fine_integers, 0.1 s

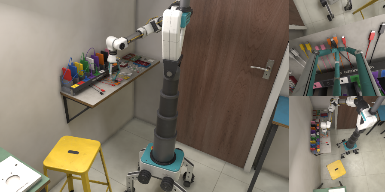R 487 -183 858, 1 0 -100, 83 56 1, 0, tips 0 -4 201, 8 5 201, -5 4 201. Base. Camera -278 1327 1737, 27 -81 -52, -94 -34 4
48695,-18286,85808,14686,27682,77,0,0,-391,20085,769,460,20101,-454,385,20090,0,0,0

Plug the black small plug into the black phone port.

45338,-20194,84987,14824,27077,516,0,0,406,19789,-239,-150,19697,454,-218,19689,-2,19,-4
